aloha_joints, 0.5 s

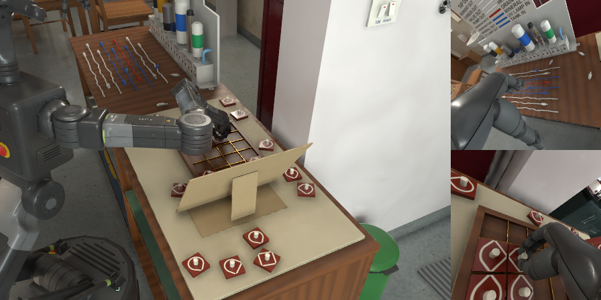R joints 92 63 -93 108 46 -94 103, 510 -400 54, 1 -6 -100, 54 -84 6, 4, tips 15 38 123, 23 58 125, 6 56 125, -10 43 56, -22 42 51. L joints 118 38 -55 98 79 -116 54, 468 185 414, 0 0 -100, -100 0 0, 96, tips 15 12 123, 21 -106 124, 4 -106 125, -13 -107 122, -28 -104 102. Torso joints 203. Base. Camera -521 -1042 926, 68 40 -61, 52 -86 1
[2.057, 0.660, -0.959, 1.713, 1.384, -2.017, 0.939, 1.00, 0.015, 0.012, 0.123, 0.021, -0.106, 0.124, 0.004, -0.106, 0.125, -0.013, -0.107, 0.122, -0.028, -0.104, 0.102, 1.612, 1.106, -1.625, 1.891, 0.806, -1.642, 1.796, 0.04, 0.015, 0.038, 0.123, 0.023, 0.058, 0.125, 0.006, 0.056, 0.125, -0.010, 0.043, 0.056, -0.022, 0.042, 0.051, 0.203, 0.000, 0.000, 0.000]

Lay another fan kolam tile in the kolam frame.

[2.058, 0.659, -0.959, 1.711, 1.384, -2.017, 0.938, 1.00, 0.015, 0.012, 0.123, 0.021, -0.106, 0.124, 0.004, -0.106, 0.125, -0.013, -0.107, 0.122, -0.028, -0.104, 0.102, 1.611, 1.113, -1.621, 1.887, 0.813, -1.631, 1.788, 0.09, 0.015, 0.035, 0.124, 0.024, 0.061, 0.125, 0.006, 0.059, 0.125, -0.011, 0.043, 0.056, -0.022, 0.042, 0.051, 0.203, 0.000, 0.000, 0.000]
